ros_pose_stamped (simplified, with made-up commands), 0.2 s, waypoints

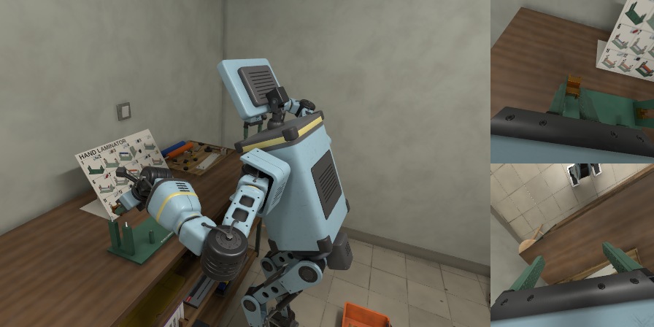R 386 -333 221, 1 0 -100, 17 99 0, 110. L 397 516 191, 70 10 -71, 14 -99 0, 24. Base. Camera -317 991 719, 45 -80 -41, -86 -51 5
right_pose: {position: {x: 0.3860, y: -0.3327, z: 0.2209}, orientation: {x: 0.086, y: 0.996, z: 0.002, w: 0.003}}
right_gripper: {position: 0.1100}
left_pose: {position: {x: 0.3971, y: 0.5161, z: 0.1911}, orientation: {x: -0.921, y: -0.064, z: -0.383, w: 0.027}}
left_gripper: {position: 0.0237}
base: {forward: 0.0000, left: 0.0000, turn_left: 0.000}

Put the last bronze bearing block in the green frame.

right_pose: {position: {x: 0.3863, y: -0.3334, z: 0.2206}, orientation: {x: 0.086, y: 0.996, z: 0.003, w: 0.003}}
left_pose: {position: {x: 0.3971, y: 0.5153, z: 0.1918}, orientation: {x: -0.921, y: -0.064, z: -0.383, w: 0.028}}
left_gripper: {position: 0.0000}
base: {forward: -0.0017, left: 0.0068, turn_left: 0.004}
